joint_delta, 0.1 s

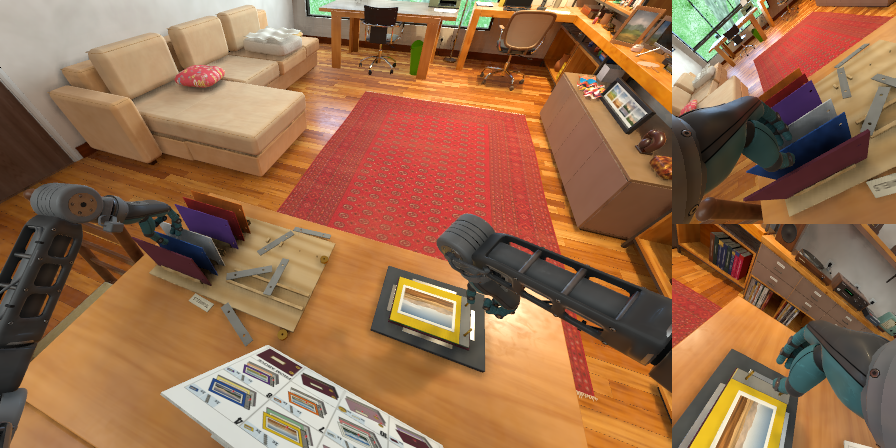R joints 100 21 -115 79 -96 103 -32, 583 -190 118, 0 0 -100, -5 -100 0, 23, tips 15 28 124, 23 65 126, 6 66 125, -10 40 66. L joints -3 55 30 98 62 -82 -9, 467 592 145, -4 -1 -100, -100 0 4, 20, tips 15 -29 124, 24 -65 126, 6 -64 125, -10 -40 66. Torso joints 305. Base. Camera 233 28 667, 62 24 -75, 36 -93 0

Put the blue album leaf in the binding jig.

Rt500501500i500500500m500499500r500500500 L494492497499494510496490t500495500i500506499m500504500r500500500
